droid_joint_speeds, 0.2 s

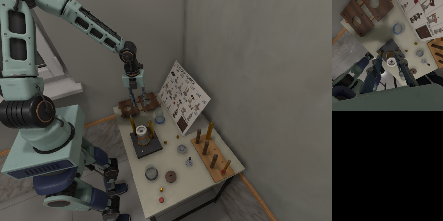R joints -77 36 -57 124 44 44 94, 371 191 264, 0 0 -100, 97 -24 0, 42. Torso joints 442. Base. Camera 391 -444 874, 12 66 -74, 97 -23 -4

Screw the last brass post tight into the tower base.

[0.77, -0.01, 0.54, -0.87, -0.59, 0.40, -1.67, 0.70, 0.000, 0.000, 0.000, 0.00]
